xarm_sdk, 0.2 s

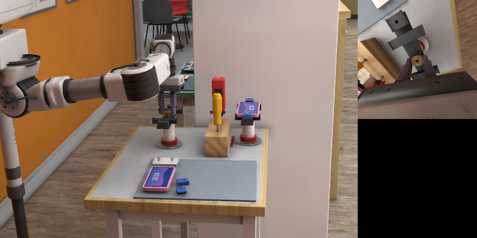R 614 308 122, 1 0 -100, -97 26 -1, 28. Base. Camera 859 -1476 665, -11 95 -30, 99 11 -3
arm.set_servo_cartesian([614.0, 308.2, 122.2, -179.3, 0.1, -104.8])
arm.set_gripper_position(219)
base.move(0.0, 0.0, 0.0)

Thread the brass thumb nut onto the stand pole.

arm.set_servo_cartesian([614.6, 307.3, 117.2, -179.2, 0.0, -104.8])
arm.set_gripper_position(0)
base.move(-0.2, 0.0, 0.0)
